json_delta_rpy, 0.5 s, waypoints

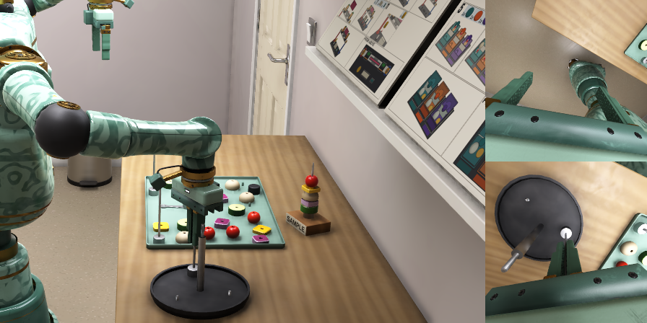R 359 -469 95, 0 0 -100, -30 95 0, 4. L 348 342 302, 0 0 -100, 0 -100 0, 110. Base. Camera -118 -1803 771, 37 87 -34, 93 -37 5

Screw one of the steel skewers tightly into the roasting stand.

{"right": {"position": {"x": 0.0, "y": -0.4, "z": -1.3}, "rotation": {"roll": -0.4, "pitch": -0.3, "yaw": 33.1}, "grip": 0.18}, "left": {"position": {"x": 0.0, "y": -0.1, "z": 0.0}}, "base": {"forward": 0.1, "left": 0.2, "turn_left": 0.0}}
